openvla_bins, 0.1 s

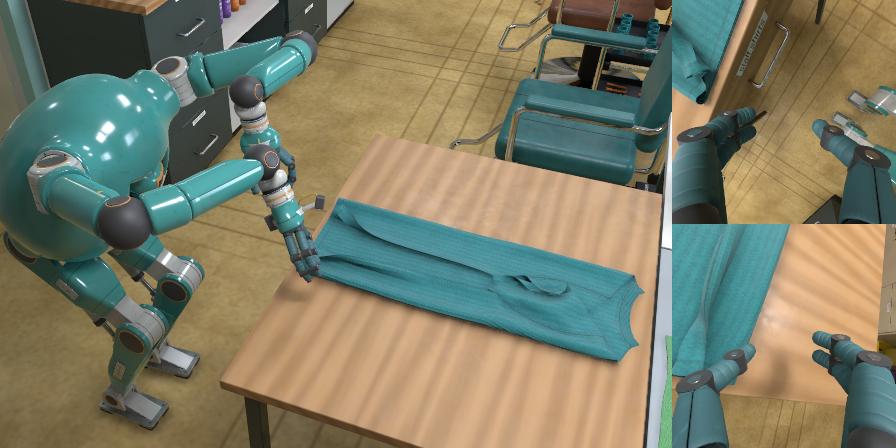R -46 85 1499, 42 88 23, -6 28 -96, 63, tips 0 -41 145, 12 39 146, -12 40 146. L -149 -92 1714, 19 82 53, -98 22 2, 63, tips 0 41 146, 12 -39 147, -12 -39 147. Base. Camera 1211, 1 -77 -64

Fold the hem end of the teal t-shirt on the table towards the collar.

125 126 132 121 118 121 128 128 128 128 128 128 128 128 128 128 134 128 129 129 136 125 127 128 128 128 128 128 128 128 128 128 128 128 128
